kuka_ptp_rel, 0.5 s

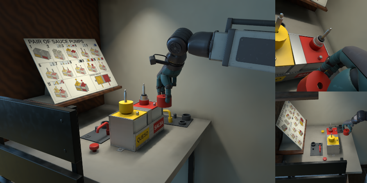R joints 7 98 18 -27 -73 49, 616 -143 191, 0 0 -100, 59 -81 0, 46, tips 15 15 122, 24 75 123, 6 76 123, -8 28 66, -17 31 57. Torso joints 705. Base. Camera 385 603 388, 40 -89 -22, -91 -41 -3

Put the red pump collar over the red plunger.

PTP_REL {A1 12.51, A2 3.82, A3 73.7, A4 33.95, A5 5.18, A6 -59.48}
GRIP(31.0)
SET_ring({ring_x 0.1, ring_y 0.0, ring_z -2.3})
